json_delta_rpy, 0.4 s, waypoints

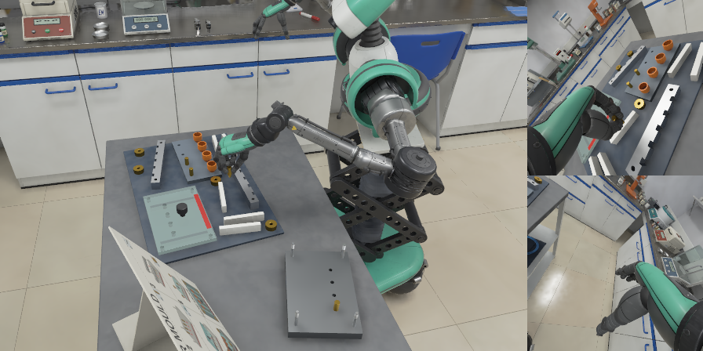R 390 -308 206, 0 0 -100, 100 0 0, 96, tips 15 -12 123, 21 106 124, 4 106 125, -13 107 122, -28 104 102. L 489 385 102, 12 0 -99, -98 18 -12, 1, tips 15 -39 124, 23 -52 125, 6 -58 126, -9 -40 59, -20 -38 56. Base. Camera 398 1369 844, 0 -79 -61, -100 -2 3

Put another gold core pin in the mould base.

{"right": {"position": {"x": 0.1, "y": -0.4, "z": 0.1}, "rotation": {"roll": -0.1, "pitch": 0.0, "yaw": 0.0}}, "left": {"position": {"x": -103.8, "y": 108.4, "z": 2.3}, "rotation": {"roll": 1.1, "pitch": -0.5, "yaw": -1.6}, "grip": 0.00, "thumb": {"thumb_x": 1.3, "thumb_y": -11.9, "thumb_z": -4.1}, "index": {"index_x": -1.5, "index_y": 5.7, "index_z": -2.2}, "middle": {"middle_x": -0.2, "middle_y": 7.5, "middle_z": -3.3}, "ring": {"ring_x": -0.2, "ring_y": -0.2, "ring_z": -0.1}, "little": {"little_x": 0.6, "little_y": 0.0, "little_z": 0.5}}, "base": {"forward": 0.0, "left": -0.1, "turn_left": 0.0}}
